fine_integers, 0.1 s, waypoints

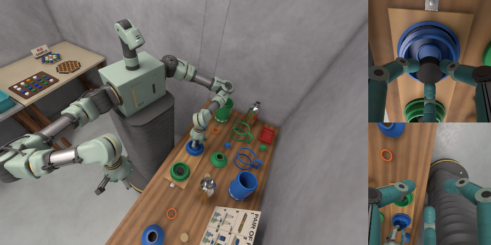R 370 -328 345, 0 0 -100, -100 10 0, 46, tips 0 -31 146, 27 16 146, -26 15 147. L 366 150 87, 0 0 -100, 66 75 0, 32, tips 0 24 146, 21 -12 146, -21 -12 145. Base. Camera 698 -355 1025, -42 47 -78, 71 70 4
36953,-32771,34468,-21072,23283,-29,4606,0,-3112,14611,2719,1574,14616,-2642,1534,14657,36627,15002,8726,-11095,-29380,17,3232,0,2426,14579,2142,-1165,14574,-2078,-1167,14541,0,0,0

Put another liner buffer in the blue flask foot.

37024,-32884,34403,-21073,23282,-19,4614,0,-3033,14608,2722,1586,14610,-2560,1456,14647,36284,15106,8116,-11454,-29286,-13,1725,0,1879,14346,1423,-686,14273,-1460,-782,14255,-13,6,-2
